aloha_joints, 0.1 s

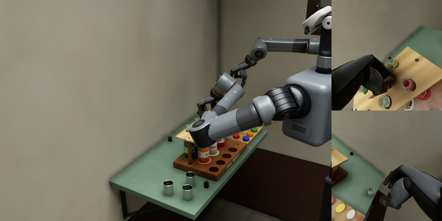R joints 70 74 -62 96 -100 57 -156, 614 -176 264, 0 0 -100, 96 29 0, 32, tips 17 23 123, 26 71 125, 6 71 124, -13 40 66. L joints 44 50 -52 124 33 -101 81, 535 125 192, -8 5 -100, -96 -26 7, 8, tips 17 -35 122, 25 -59 125, 6 -59 124, -14 -43 56. Torso joints 707. Base. Camera -596 1237 960, 73 -55 -41, -62 -78 -5
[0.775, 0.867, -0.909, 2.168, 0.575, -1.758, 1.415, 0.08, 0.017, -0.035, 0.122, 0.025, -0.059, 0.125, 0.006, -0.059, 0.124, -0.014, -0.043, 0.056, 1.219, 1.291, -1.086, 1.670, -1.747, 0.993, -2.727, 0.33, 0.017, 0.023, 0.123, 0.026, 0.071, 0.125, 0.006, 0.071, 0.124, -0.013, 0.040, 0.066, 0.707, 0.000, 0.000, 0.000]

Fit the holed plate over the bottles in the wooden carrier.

[0.764, 0.864, -0.921, 2.160, 0.558, -1.743, 1.419, 0.00, 0.022, -0.066, 0.108, 0.023, -0.037, 0.115, 0.006, -0.042, 0.115, -0.013, -0.043, 0.056, 1.219, 1.292, -1.086, 1.671, -1.747, 0.992, -2.726, 0.33, 0.017, 0.023, 0.123, 0.025, 0.071, 0.125, 0.006, 0.071, 0.124, -0.013, 0.040, 0.066, 0.707, 0.000, 0.000, 0.000]
